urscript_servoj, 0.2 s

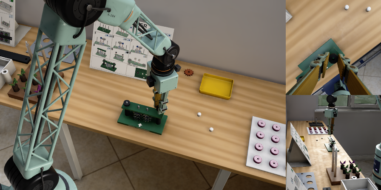R joints 32 21 123 0 36 -165, 529 -315 147, 0 -1 -100, -73 -68 0, 28. Torso joints 19. Base. Camera -312 -502 1265, 61 19 -77, 31 -95 1
servoj([0.5614, 0.3662, 2.1421, -0.0069, 0.6296, -2.8726])
rq_move(214)
set_torso([0.019])
set_base([0.000, 0.000, 0.0000])

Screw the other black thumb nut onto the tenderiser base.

servoj([0.5619, 0.3686, 2.1385, -0.0054, 0.6352, -2.8699])
rq_move(229)
